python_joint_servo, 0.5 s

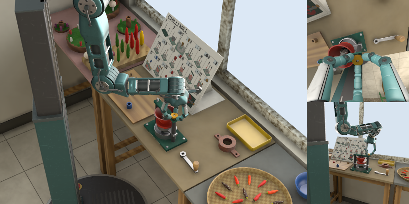R joints 22 -2 103 44 -101 100, 364 -27 167, -3 7 -100, -38 -92 -6, 25, tips 0 -21 152, 18 10 152, -18 10 152. Torso joints 826. Base. Camera 38 -1448 1590, 12 72 -68, 99 -17 0
arm.servo_j([0.392, -0.036, 1.799, 0.770, -1.757, 1.738])
arm.gripper.move(0.025)
arm.move_thumb(0.000, -0.021, 0.152)
arm.move_index(0.018, 0.010, 0.152)
arm.move_middle(-0.018, 0.010, 0.152)
torso.move(0.826)
base.move(0.000, 0.000, 0.000)

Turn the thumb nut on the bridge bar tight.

arm.servo_j([0.250, -0.206, 1.983, 0.363, -1.189, 2.678])
arm.gripper.move(0.011)
arm.move_thumb(0.000, -0.021, 0.151)
arm.move_index(0.017, 0.010, 0.151)
arm.move_middle(-0.017, 0.010, 0.152)
